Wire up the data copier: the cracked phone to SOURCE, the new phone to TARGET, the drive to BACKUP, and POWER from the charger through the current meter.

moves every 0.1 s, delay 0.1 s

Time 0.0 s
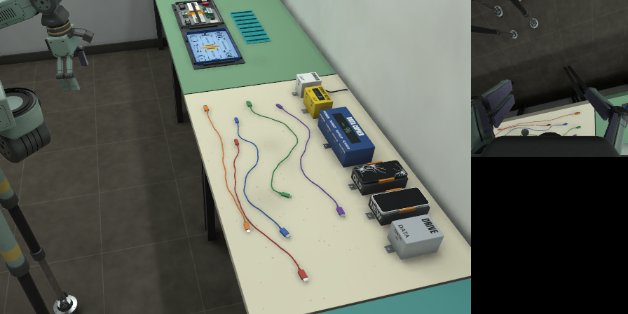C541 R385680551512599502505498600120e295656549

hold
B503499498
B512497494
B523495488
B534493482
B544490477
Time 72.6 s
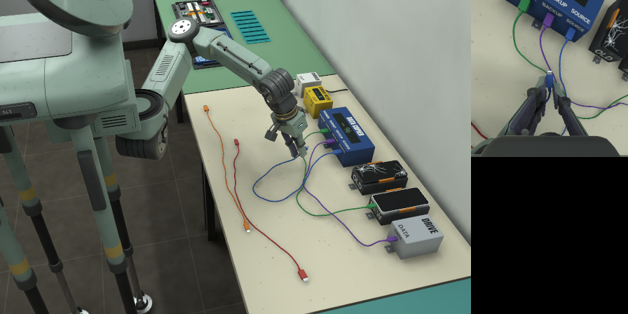C541 R549719510530595505559485420011e472662572

R527502467500515510500e547502477
R528504471500514511500e546504474
R530506476500513511500
R530508485501512510500
R527508493501511508500
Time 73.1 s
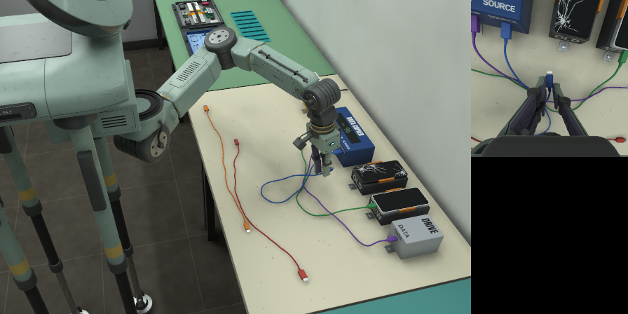C541 R564721494510599500537496407011e497665557

R523507499500509506500
R518507502500506504500
R512505502500503503500
R507503502
R504501501
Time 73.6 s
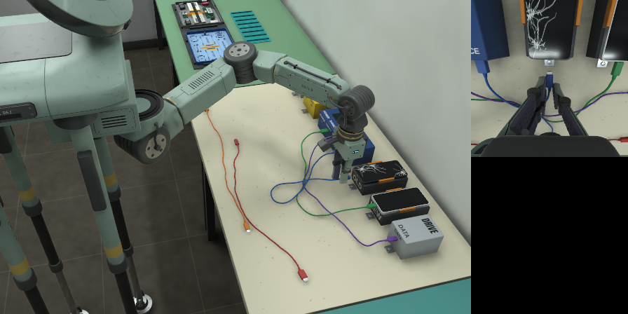C541 R574725493500600499526500403011e505669551

hold
R501500500
R500500500500501500500
R500500500
hold
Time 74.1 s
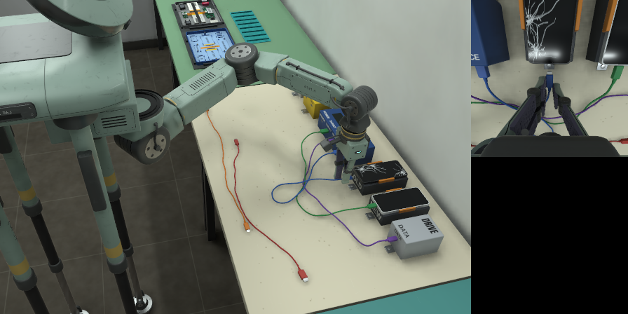C541 R575725493500600500525500403011e505669551

hold
R503500501e501496498
R506500503
R506500502
R505500502
R505500501
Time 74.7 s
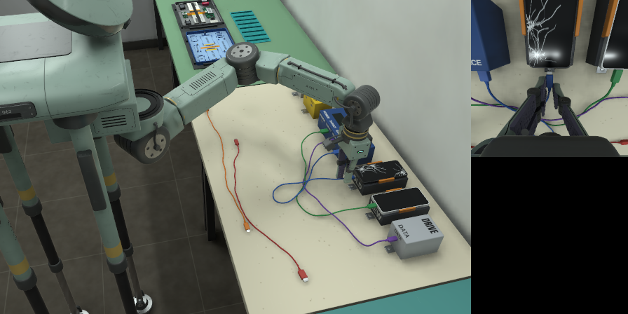C541 R577725494500600499525500403011e506669549

R505500501
R508500502501500499500
R511500503501500498500
R513500503
R513500504500499496500
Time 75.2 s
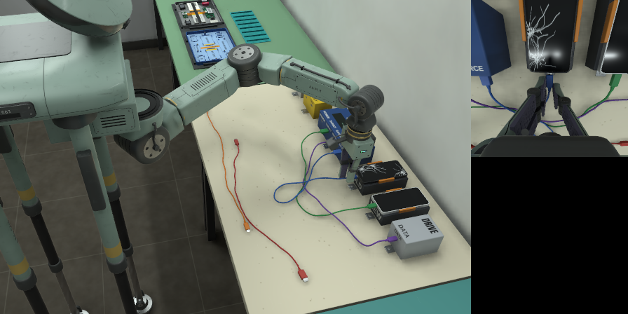C541 R579725495498600500525501403011e508669548

R513501503
hold
hold
R507500502500500497500
R504500501500500498500
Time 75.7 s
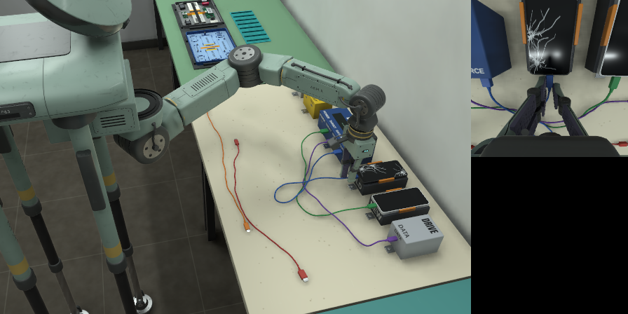C541 R580725495499600500525500403011e508670548

R501500501
R500500500
R499500500
hold
hold
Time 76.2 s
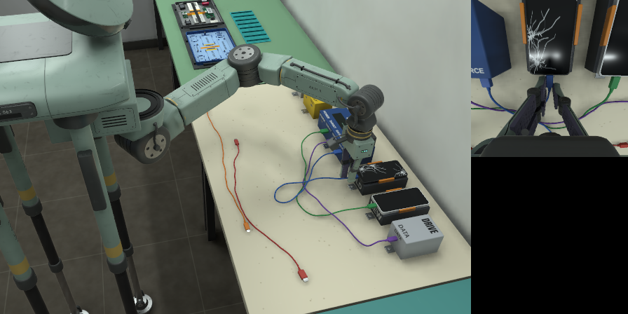C541 R580725495500600500525500403011e507669549

R500500500500500501519
hold
R499500500500500500500
hold
hold
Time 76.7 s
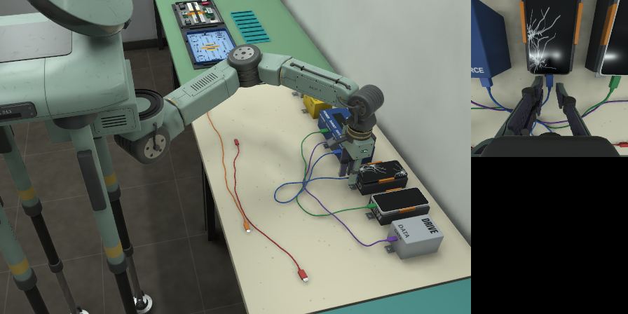C541 R579725495500600500525500403030e507670549

hold
R498496499500501499500
R494487497500502498500e495490502
R490481494500505496500
R488481490501509494500
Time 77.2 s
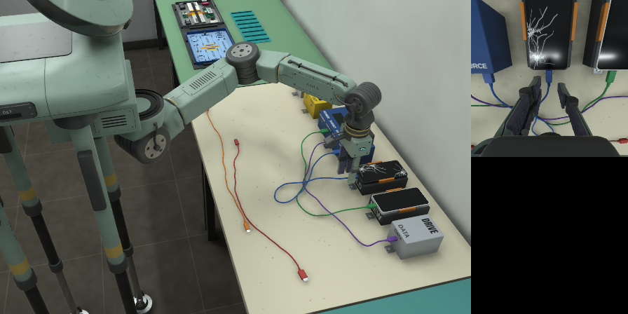C541 R577720493503600500521499402030e505666550

R487485486501512492500
R485488481501514491500
R485491477500515491500
R486496474500515491500e494495504
R486499473501515492500
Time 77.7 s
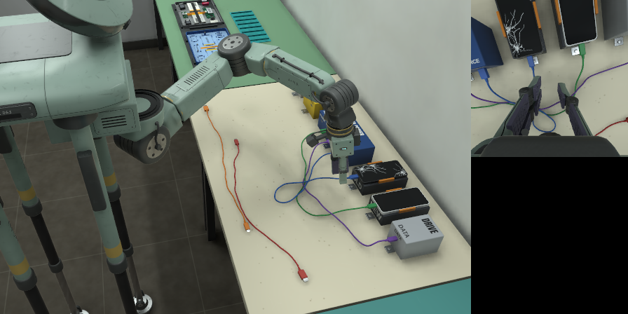C541 R569714482520598498495499400030e500663554

R486500472502515492500
R485501470501516493500
R485501470501516494500
R485501470502516495500
R485501469502517497500e508497490
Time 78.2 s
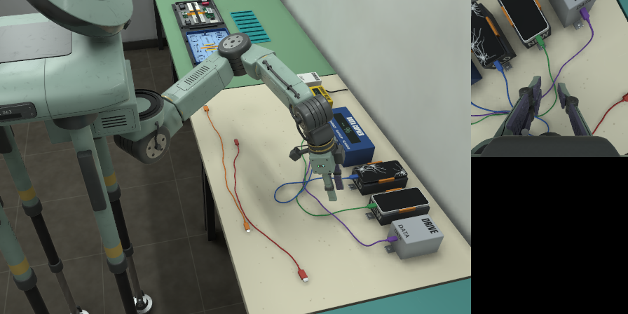C541 R561715466532595494466505406030e502663552

R484501467502518498500
R484501468503517500500
R484502469503517501500
R484502469503517503500
R484501470504516504500e515497477
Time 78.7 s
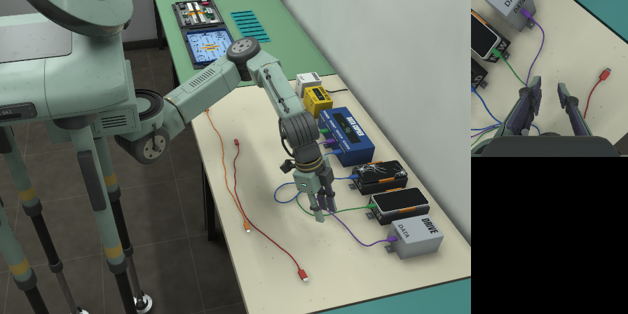C541 R552715449528595489437510423030e509662543

R484501470505516505500e516497474
R484502471505516506500e516499472
R485502472505515507500e515499472
R486503473505515507500
R486505474505514507500
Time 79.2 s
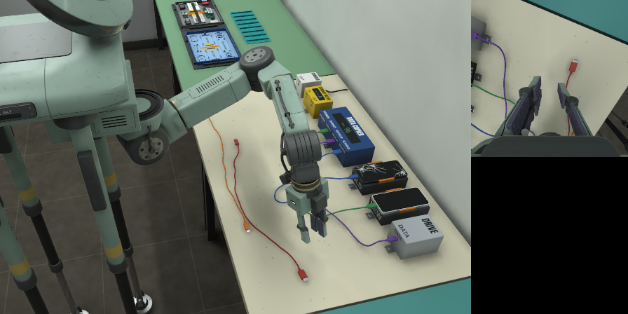C541 R543716433514599492416508446030e517661527

R487509478505513507500
R490511482505512507500
R493513487504510506500
R496513493503508504500
R498511497502505503500
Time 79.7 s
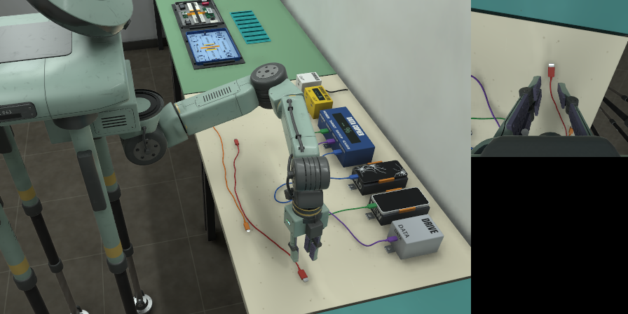C541 R538723424502600499406501466030e523666514

R499508499501503502500
R500506499
hold
R500501500
hold
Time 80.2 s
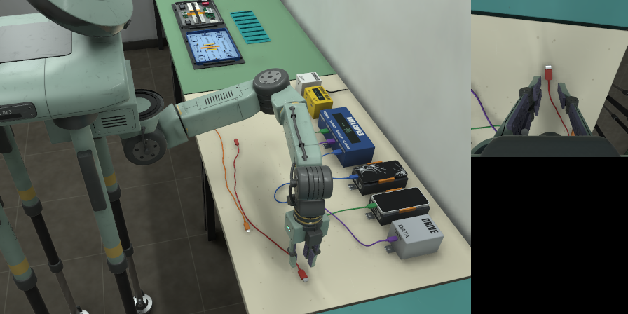C541 R538725424500600500405500468030e524668513

hold
hold
R501508500500499500500e500500500
R502515500500497500500
R501517500
R500516500
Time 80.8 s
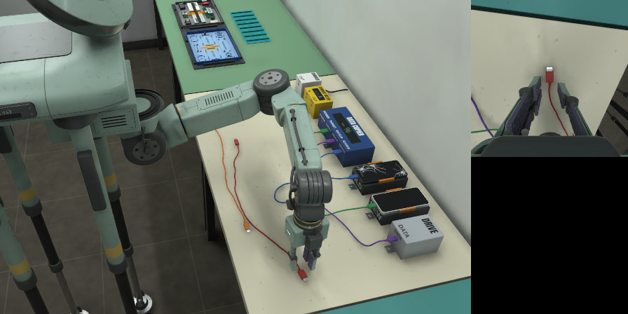C541 R538730424500600500406500466030e524669513

R500512500
R500508499
R500504500
hold
R500501500500500500470
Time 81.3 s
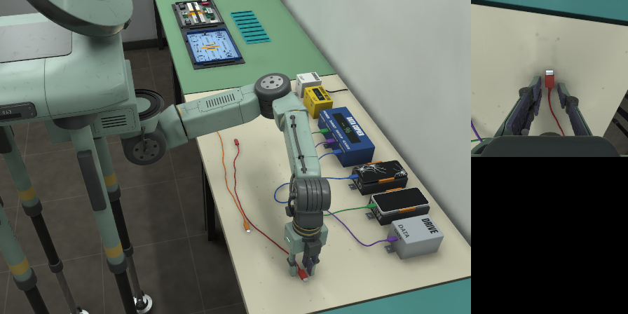C541 R538734424500600500406500466030e525672513

hold
hold
hold
hold
hold
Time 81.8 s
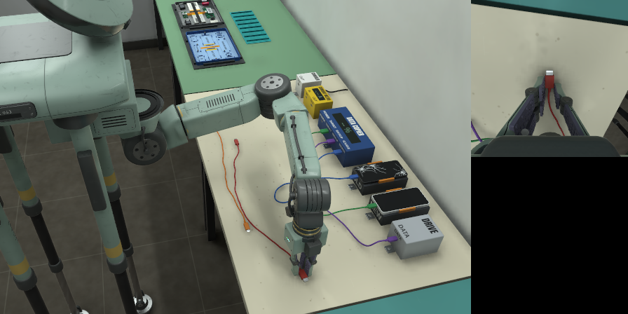C541 R538734424500600500406500466015e525672513

hold
hold
hold
hold
R500489501499499499500
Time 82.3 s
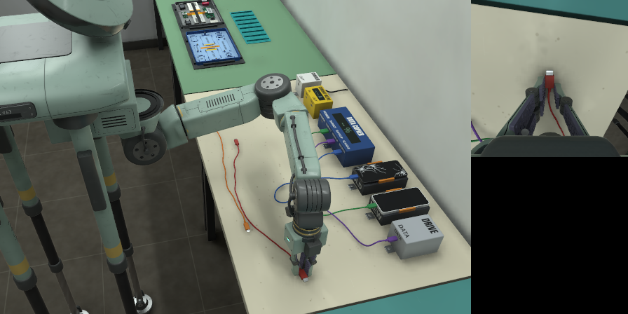C541 R538734424500600500406500466015e525672513

R500477504498497497500e495486506
R500468511496494494500e490480518
R499467520495492492500e485481531
R499474534494491490500e478485545
R499484545493490489500e471490555
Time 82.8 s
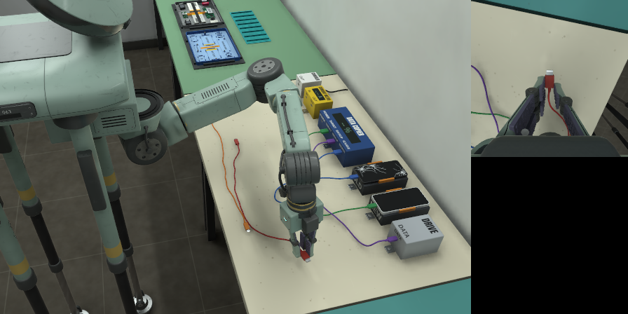C541 R538720433513599493411508455015e518663527

R499492550494489489500e467496557
R499497550495489489500e464501553
R499500552496489489500e460504551
R499500553497489489500e456504548
R499500553498489490500e454505542
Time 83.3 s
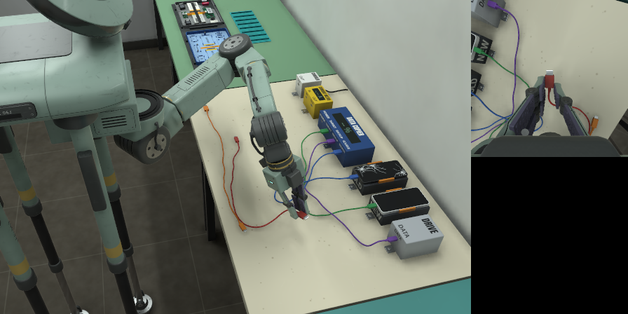C541 R538717461537592488426521436015e497664557

R498500553500488491500e453506538
R498501553501488492500e453507532
R499501553501488492500e451507528
R499501554502488493500e450506524
R498500556503488494500
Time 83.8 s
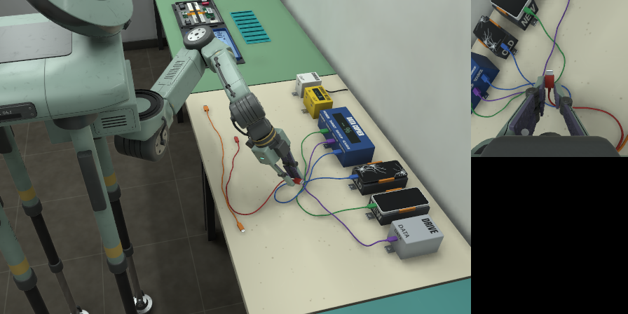C541 R537718491553585498446532422015e469668575

R498500556504488496500
R498500555504487498500
R497501556503487499500e456504508
R497501555503488500500e459502505
R497501556502488501500e463503502
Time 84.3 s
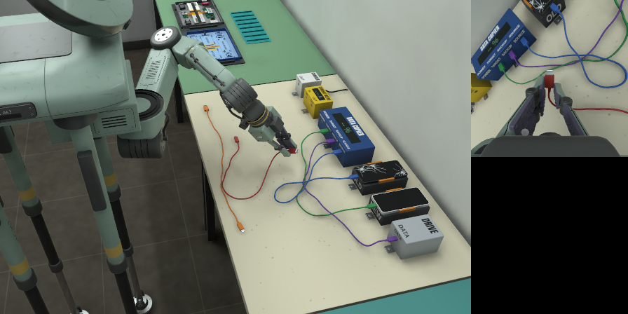C541 R536718521555582515467538414015e444672581

R497501555501487503500e470503501
R497501556500487504500e473502500
R497501555500488505500e479501499
R497501553498489506500e483501499
R497500554497488507500e488499499
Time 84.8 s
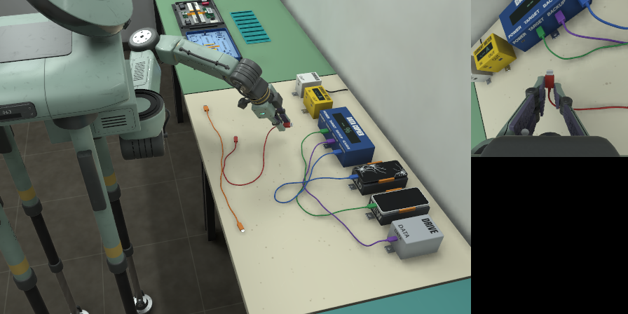C541 R534719552543587525484535408015e430674581

R497500553496488507500e493498499
R497501553495489507500e496501500
R497501554493489508500e502500500
R497501553493489508500e507498500
R498501551492489508500e512499501
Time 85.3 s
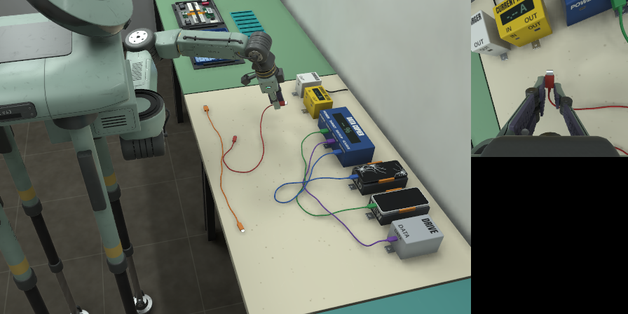C541 R533719581524594522500522403015e429673581

R499501551491489508500e518501502
R502503551491489508500e525501502
R506505549491489508500e533501501
R513507539492490507500e539501499
R519508531493491506500
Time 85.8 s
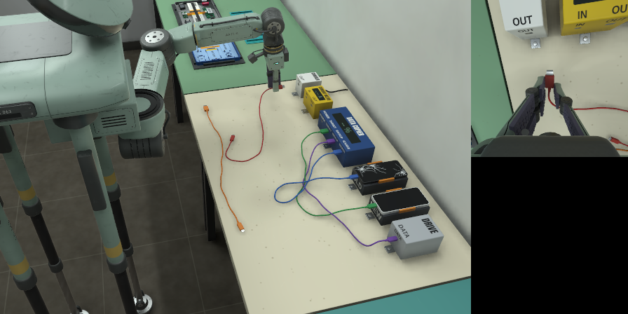C541 R535721607506600506518505402015e445674582

R521508520495494505500
R519508510497496504500
R515506505499497502500
R509504502
R505502501500500500500
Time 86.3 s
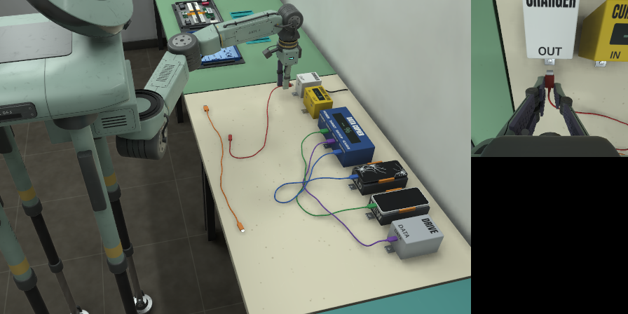C541 R544725613500600500525500403015e461676579

hold
R501500500
hold
hold
hold
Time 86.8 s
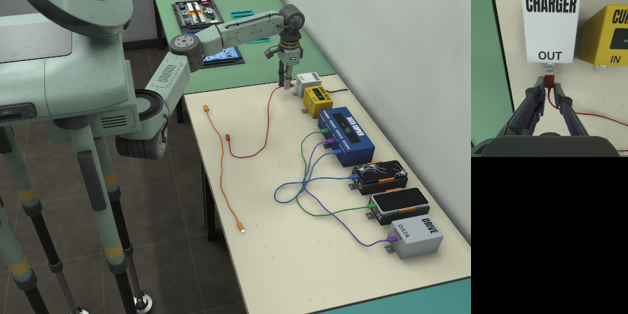C541 R545725614500600500525500403015e462677579

hold
hold
hold
R505499501
R509499502
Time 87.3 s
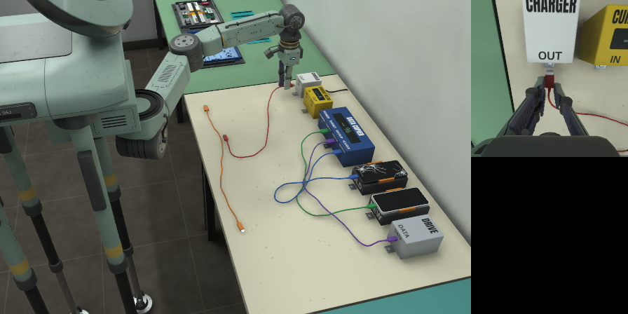C541 R545725614500600500525500403015e463677579

R508500502
R506500501
R504500501
R505500501
R505500501
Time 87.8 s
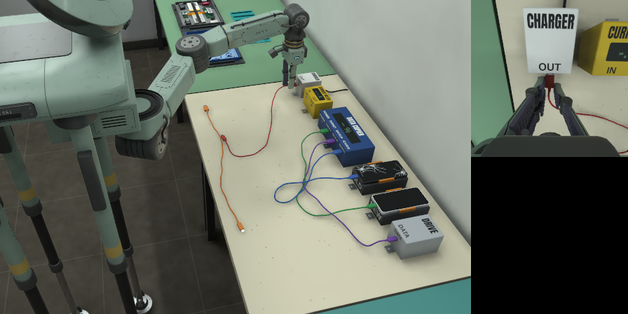C541 R548725615500600500525500403015e467677578

R507500501
R509500502501500498500
R512500503501500497500
R513500503501500496500
R514500503
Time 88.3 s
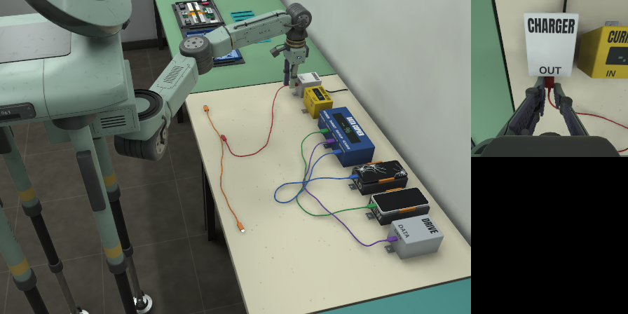C541 R549725615498600499525499403015e470677576

R514500503
hold
hold
hold
hold
R508500501502500497500
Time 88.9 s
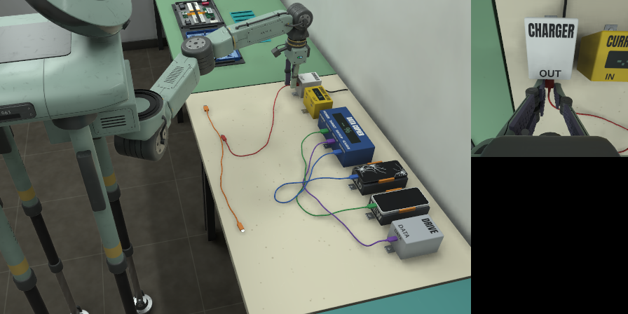C541 R550725615499600499525499403015e471677576

R504500500501500498500
R502500500
R500500499e494496502
R500500499
hold
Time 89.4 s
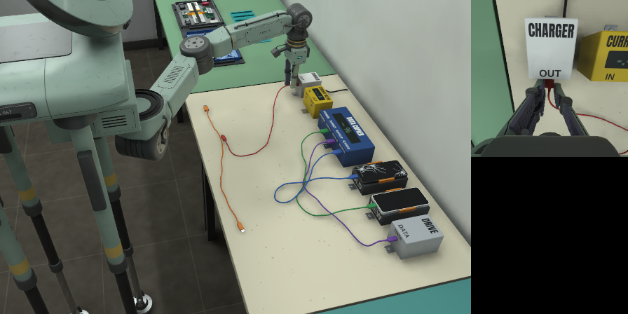C541 R550725615500600500525500403015e469676577

hold
R500499499500500500515
hold
hold
hold
